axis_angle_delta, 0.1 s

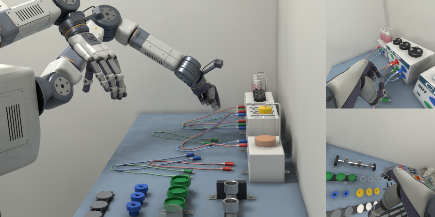R 444 76 345, 0 0 -100, 100 0 0, 96, tips 15 -12 123, 21 106 124, 4 106 125, -13 107 122, -28 104 102. L 292 783 114, 32 21 -92, 46 -89 -5, 6, tips 18 -32 106, 18 -62 108, 6 -44 74, -10 -40 66, -21 -39 60. Base. Camera 1346 -791 614, -62 74 -25, 77 63 -5

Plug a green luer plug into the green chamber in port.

right position: 0.0 0.1 0.0
left position: -1.9 -3.1 -0.2; rotation: -0.11 -0.14 -0.98 9.6; gripper: 0.6; thumb: 0.0 0.0 0.0; index: 0.0 0.0 0.0; middle: 0.0 0.0 0.0; ring: 0.0 0.0 0.0; little: 0.1 0.0 -0.1
base: 0.0 0.0 0.0
